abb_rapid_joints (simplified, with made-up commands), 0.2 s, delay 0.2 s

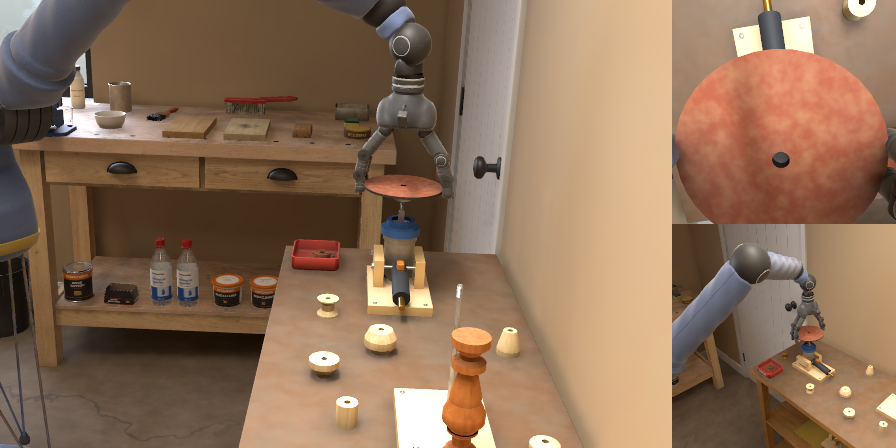R joints -2 135 -30 92 -55 43 -20, 488 -890 1077, 0 0 -100, -41 91 -1, 144, tips 0 -87 177, 15 79 179, -15 79 179. Torso joints 579. Base. Camera -795 -1697 1504, 76 57 -32, 61 -79 4
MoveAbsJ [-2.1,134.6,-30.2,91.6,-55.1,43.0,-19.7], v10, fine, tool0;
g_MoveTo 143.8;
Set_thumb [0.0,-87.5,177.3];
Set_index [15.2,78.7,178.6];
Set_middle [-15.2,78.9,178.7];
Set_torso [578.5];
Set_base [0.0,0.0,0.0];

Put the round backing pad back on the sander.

MoveAbsJ [-1.6,134.0,-30.5,92.3,-54.6,41.8,-19.6], v30, fine, tool0;
g_MoveTo 129.2;
Set_thumb [0.0,-72.7,181.6];
Set_index [15.2,65.8,181.2];
Set_middle [-15.2,66.9,181.0];
Set_base [0.1,0.0,0.0];
